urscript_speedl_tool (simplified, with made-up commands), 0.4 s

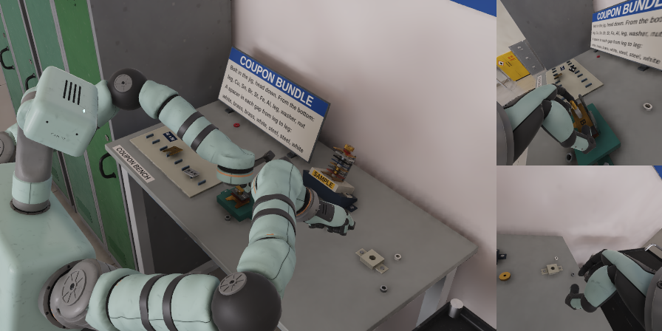R 159 781 806, 8 93 37, 98 0 -21, 11, tips 15 23 90, 14 56 91, 5 37 62. L -19 880 1061, 33 91 23, 61 -2 -79, 27, tips 13 -13 91, 13 -67 91, 5 -38 52. Base. Camera 937, 0 61 79, 100 0 0

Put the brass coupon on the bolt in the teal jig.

right: speedl(in_tool([0.000, 0.000, 0.000, 0.00, 0.00, 0.00]), a=5)
right: rq_move(222)
right: set_thumb([0.000, 0.000, 0.000])
right: set_index([0.000, 0.000, 0.000])
right: set_middle([0.000, 0.000, 0.000])
left: speedl(in_tool([-0.014, 0.000, 0.033, 0.00, 0.00, 0.00]), a=5)
left: rq_move(219)
left: set_thumb([0.000, 0.000, 0.000])
left: set_index([0.000, 0.000, 0.000])
left: set_middle([0.000, 0.000, 0.000])
set_base([0.000, 0.000, 0.000])
